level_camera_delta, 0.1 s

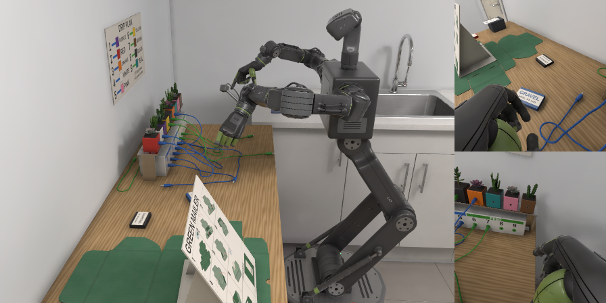R 75 563 1964, -14 90 -41, -95 -1 32, 72, tips 15 -12 123, 15 106 124, 6 43 75, -10 40 67, -22 39 60. L -36 619 1419, -41 90 14, 32 0 95, 9, tips 17 -30 107, 18 -64 108, 6 -43 74, -10 -40 66, -21 -39 60. Base. Camera 764, 0 41 91, 100 1 0

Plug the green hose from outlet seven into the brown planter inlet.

R500500499500500500499t500500500i500500500m500500501r500500501l500500500 L500500499500500500499t500500500i500500500m499500500r500500500l500500500 B499508557
